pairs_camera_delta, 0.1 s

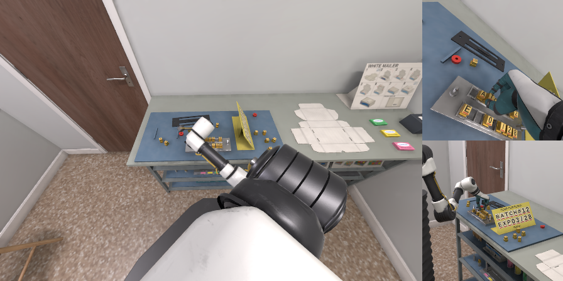R -48 -19 802, -1 60 80, -1 -80 60, 4, tips 16 33 124, 16 59 126, 7 46 62, -10 44 56, -22 42 51. Base. Head -46 53. Camera 1548, 0 -60 -80

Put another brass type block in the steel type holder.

position x=+0 y=+4 z=+4 rotation rx=-0.1 ry=+0.0 rz=+0.0 grip=-4 thumb thumb_x=+0 thumb_y=+13 thumb_z=-4 index index_x=+2 index_y=-13 index_z=-5 middle middle_x=+0 middle_y=+0 middle_z=+0 ring ring_x=+0 ring_y=+0 ring_z=+0 little little_x=+0 little_y=+0 little_z=+0 | base forward=+0 left=+0 turn_left=+0.0
